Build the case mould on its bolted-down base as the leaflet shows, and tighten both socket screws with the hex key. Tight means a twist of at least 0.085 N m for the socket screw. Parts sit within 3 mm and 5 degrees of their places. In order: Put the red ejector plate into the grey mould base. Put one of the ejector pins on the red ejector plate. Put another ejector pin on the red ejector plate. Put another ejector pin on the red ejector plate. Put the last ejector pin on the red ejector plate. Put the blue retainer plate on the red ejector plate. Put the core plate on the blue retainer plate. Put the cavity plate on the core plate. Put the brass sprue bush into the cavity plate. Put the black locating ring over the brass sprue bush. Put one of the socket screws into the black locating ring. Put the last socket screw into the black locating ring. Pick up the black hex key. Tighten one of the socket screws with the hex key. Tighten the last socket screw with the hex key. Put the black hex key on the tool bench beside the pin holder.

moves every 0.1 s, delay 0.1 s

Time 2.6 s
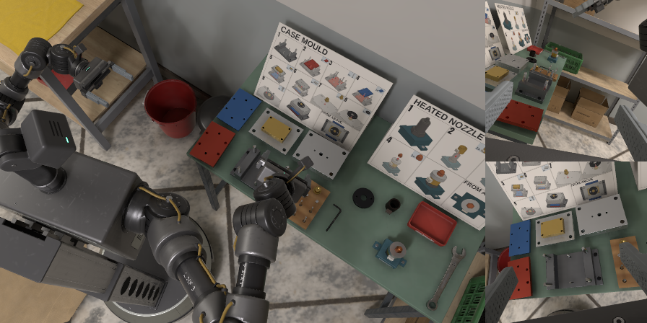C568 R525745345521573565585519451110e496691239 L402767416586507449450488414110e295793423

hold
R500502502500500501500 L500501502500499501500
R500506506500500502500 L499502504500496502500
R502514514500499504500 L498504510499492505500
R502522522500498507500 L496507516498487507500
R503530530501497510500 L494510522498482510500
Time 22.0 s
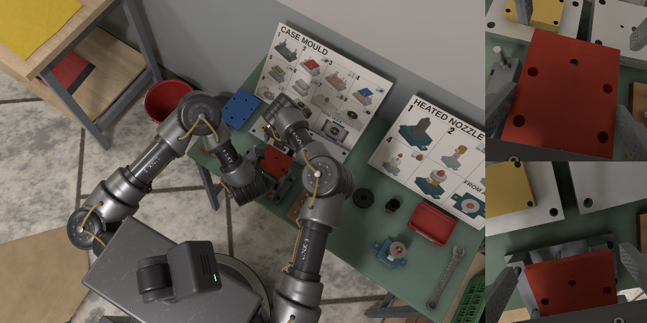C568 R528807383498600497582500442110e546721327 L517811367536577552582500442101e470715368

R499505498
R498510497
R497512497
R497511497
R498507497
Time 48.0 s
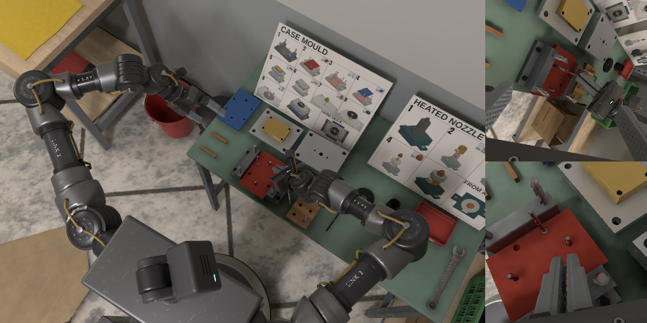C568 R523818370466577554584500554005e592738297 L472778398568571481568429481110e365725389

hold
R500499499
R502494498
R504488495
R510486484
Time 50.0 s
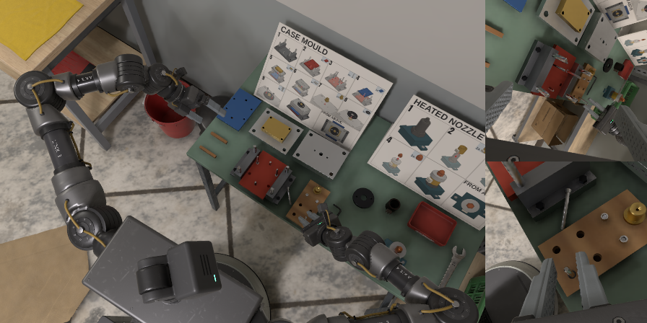C568 R545822330466577554584500554023e611743253 L472778398568571481568429481110e365726389

hold
R500500500500500500478
hold
hold
hold
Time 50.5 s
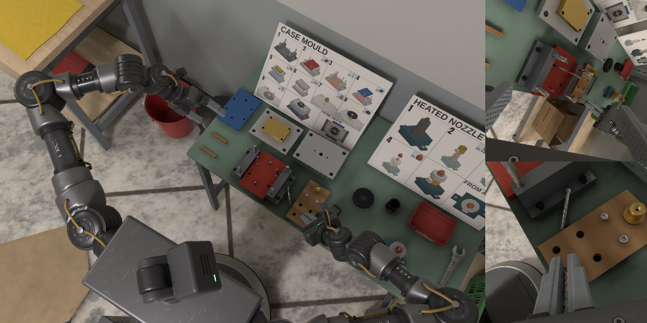C568 R545822330466577554584500554005e611743253 L472778398568571481568429481110e365726389

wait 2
R500497500
R500492500
R497483503
R492473507
R486466512e494470521
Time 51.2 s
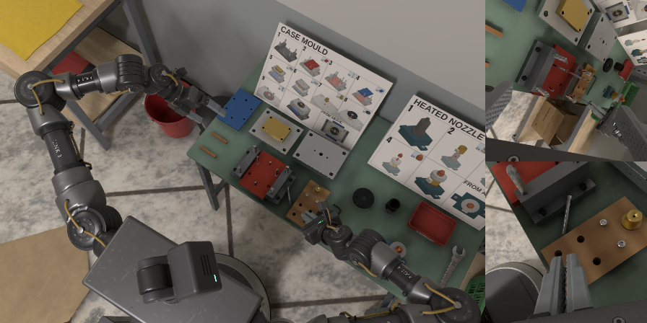C568 R544819330466576555585500553004e611741253 L473778398568571481568429481110e365726389

R481460517
R476458522
R472462525
R468469530
R464480533e472473550
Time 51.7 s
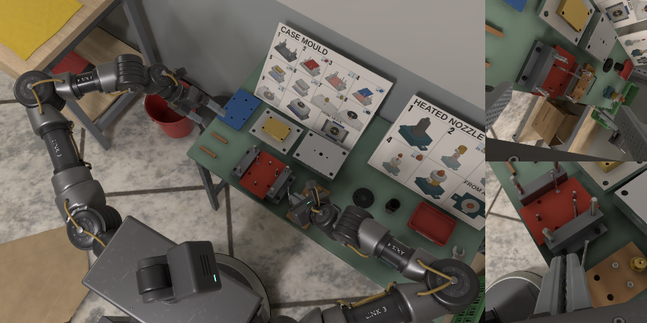C568 R533798341466577554584500554004e606724267 L472778398568571481568429481110e365726389

R461489535 L500500500
R460497536
R461506536
R463517533
R467527530e470520542
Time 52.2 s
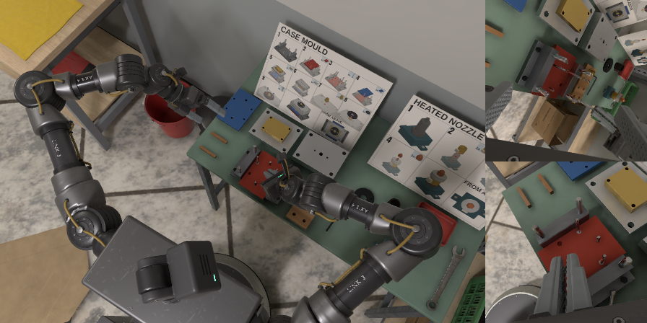C568 R513795360466577554584500554005e590717294 L472778398568571481568429481110e365726389

R471534526e472525537
R477535521
R483531515
R490524509
R497517504
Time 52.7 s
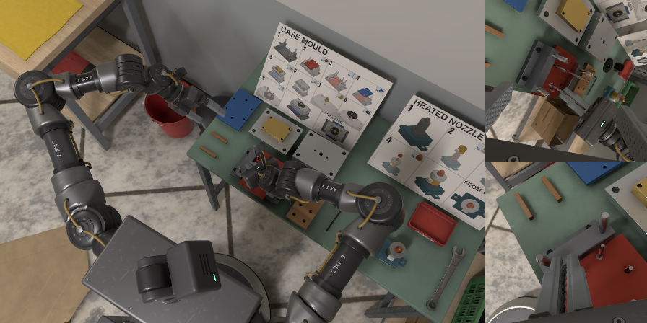C568 R500810371466577554584500554005e577729311 L472778398568571481568429481110e365726389

R500510501
R501505499
hold
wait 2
R500501500
R500503500
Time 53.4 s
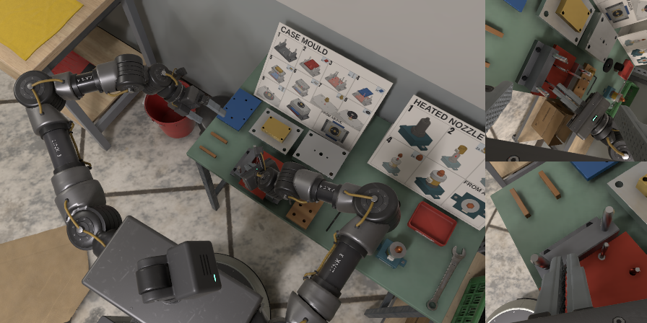C568 R499815372466577554584500554005e576734313 L472778398568571481568429481110e365726389

R500504500
R500504500
hold
R500501499
hold
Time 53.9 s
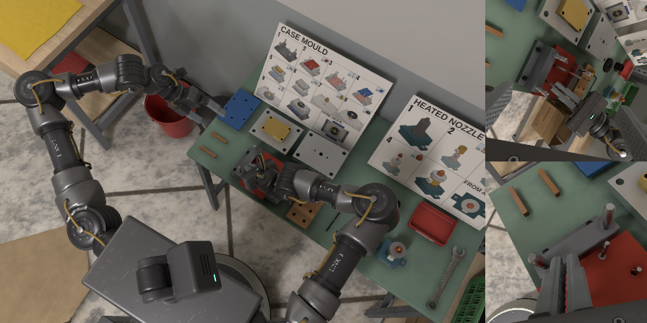C568 R499817372466577554584500554005e576735313 L472778398568571481568429481110e365726389

hold
R500500500
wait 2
R500501500
R500502500500500500512
R500502500
hold
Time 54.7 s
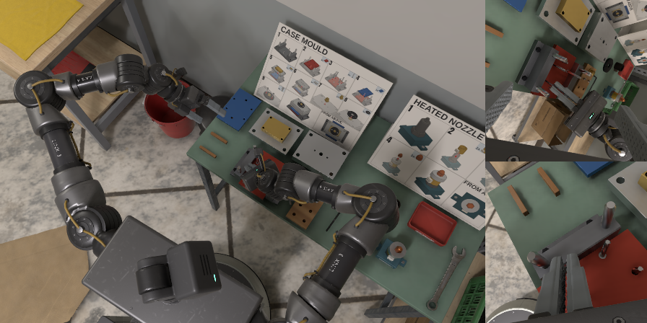C568 R499818372466577554584500554010e576736313 L472778398568571481568429481110e365726389

hold
R500499499
R501494498
R503488496499501501500
R505485494498506505500
R507486493496512509496
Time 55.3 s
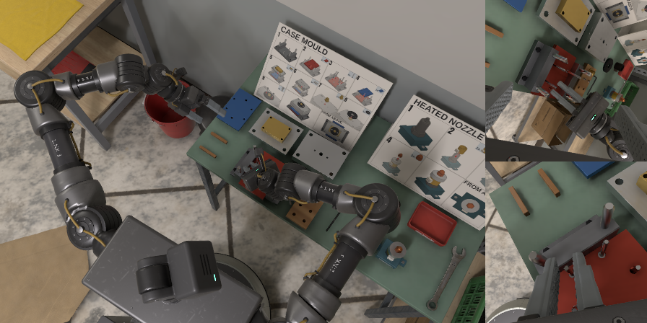C568 R500815371466577554585500553017e577734312 L472778398568571481568429481110e365726389

R508491494495517513500
R508496496494521516500
R508500496493522518500e512509490
R508500496493523518500
R508499495493523518500
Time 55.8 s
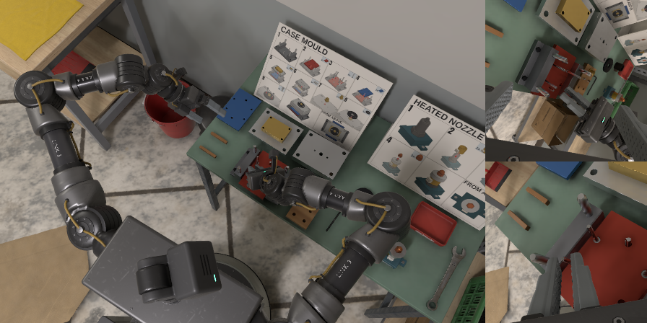C568 R504811368465574558594526524013e583735307 L472778398568571481568429481110e365726389

R508499495493522518500
R509500495493522517500
R509500495494523517500
R509499495494523518500
R510500494493522518500
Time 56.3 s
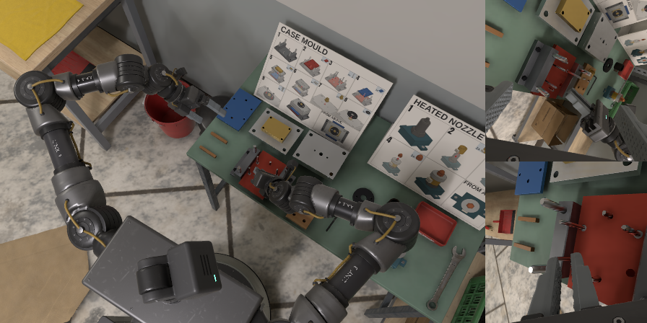C568 R508811366467570563582555482013e588740302 L472778398568571481568429481110e365726389

R512500494493522517500e508504491
R513500493493522517500e508501491
R513500493493523518500e508501491
R513500493493523518500
R512500493493522517500
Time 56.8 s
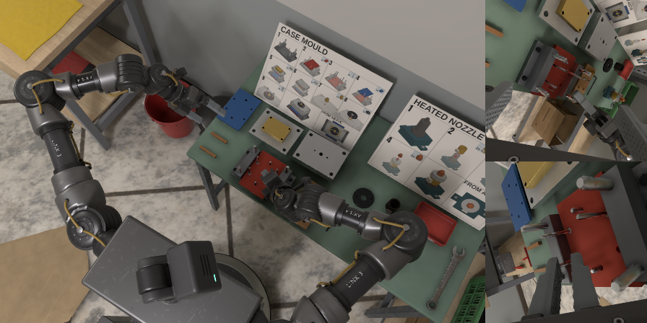C568 R514811362471568568546572448013e593743297 L472778398568571481568429481110e365725389

R513499493493523517500
R513500492493523518500
R513500492494523518500
R512500493494522518500e505494495
R512500493493522517500e501491497
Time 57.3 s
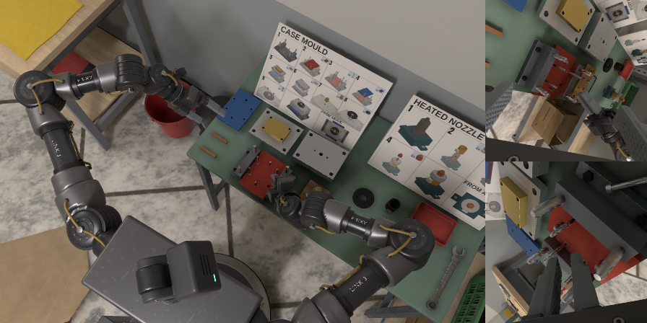C568 R521811358478568570497571430013e596744292 L472778398568571481568429481110e365726389

R512502493493522517500e502494497
R511504493493523517500
R511507494493523518500
R510509494493522518500
R510511494493522518500
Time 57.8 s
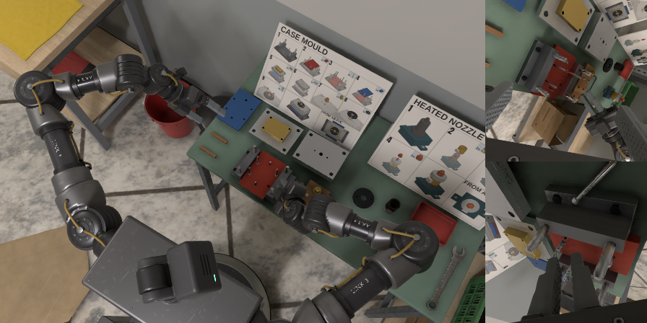C568 R527812355484570569448554434013e597741291 L472778398568571481568429481110e365726389

R509510494493523517500
R508511494493523517500
R508511495493522518500e502500498
R508511494493523518500e502502498
R509511494493522517500e503503497
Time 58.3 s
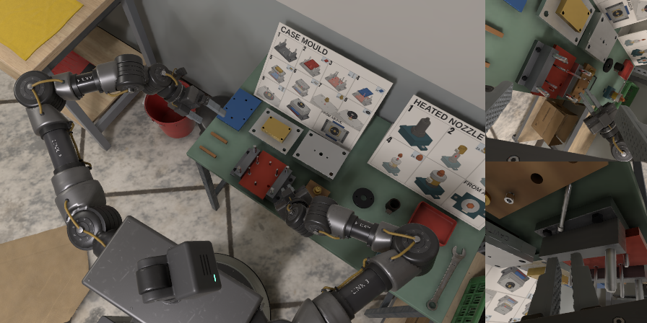C568 R531818352488575566413524457013e598743289 L472778398568571481568429481110e365726389

R507516495494518514500e502511495
R505521496496514511500e503517494
R502520498498508506500
R501516499
R500509500
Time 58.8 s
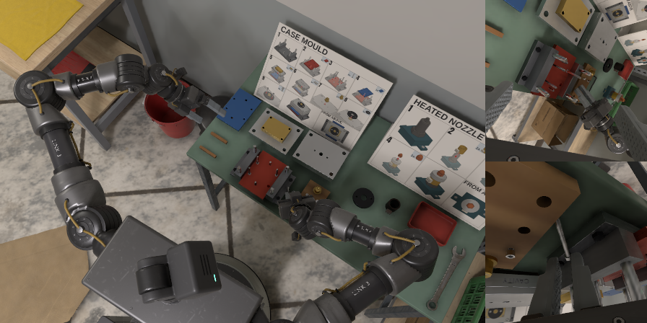C568 R534827350490578562401500484013e599748287 L472778398568571481568429481110e365725389

R500503500
hold
hold
R500504500499499500500
R500508500
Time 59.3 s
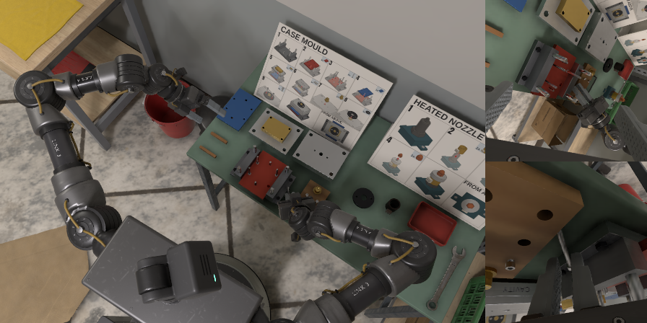C568 R535829350490578562401500484013e599751287 L472778398568571481568429481110e365726389

R500510500499499500500
R499510499499499500500
R499508499
R500506500499500500488
hold
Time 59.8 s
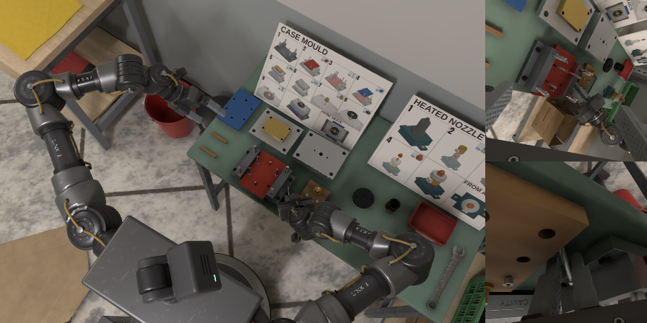C568 R534834350489579560402500482013e599755286 L472778398568571481568429481110e365725389

R500501500
hold
R500499499
R500494499
R500485500501499499500
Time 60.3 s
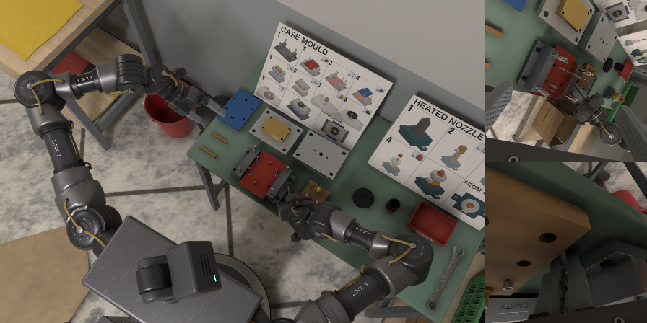C568 R534834350489579560402500482005e599755286 L472778398568571481568429481110e365725389

R500472501502497497500e498472506
R501464500503495493500
R503471500505490486500
R504484500508485480500
R504492500510483478500
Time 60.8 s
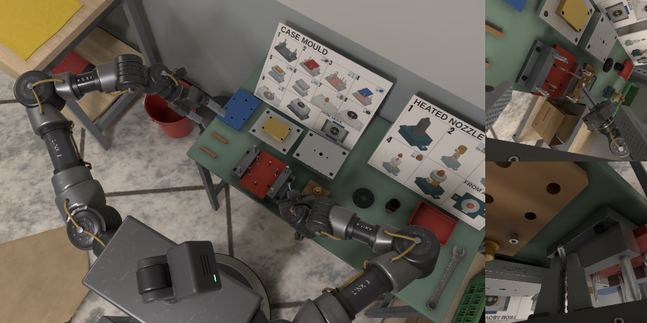C568 R535822350492577563404511475005e598743289 L472778398568571481568429481110e365726389

R505494500510483477500
R505494499510483477500
R503493499510483477500
R503492500511483478500
R502493500510483479500
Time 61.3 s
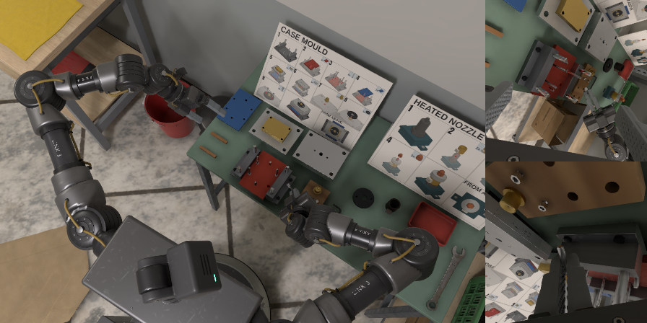C568 R537818350500567574429552453005e599748287 L472778398568571481568429481110e365726389

R503494499510484480500e512567443
R503495499509486482500e504574439
R504495498509487482500
R503495499509487482500
R504495499509486482500
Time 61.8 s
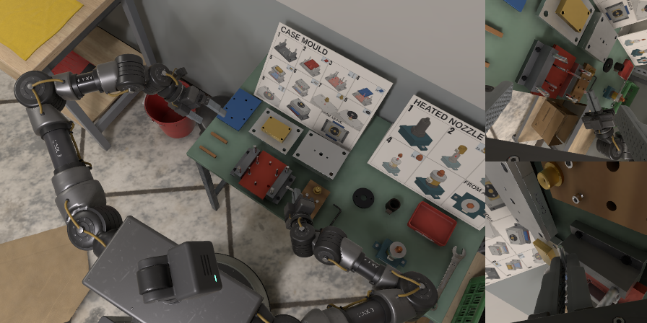C568 R538816349500555584466578448005e603777262 L473778398568571481568429481110e365726389

R505495499510485481500
R505496499511484479500
R504497499511483478500
R503497498511483477500
R503498497511482477500e502497479
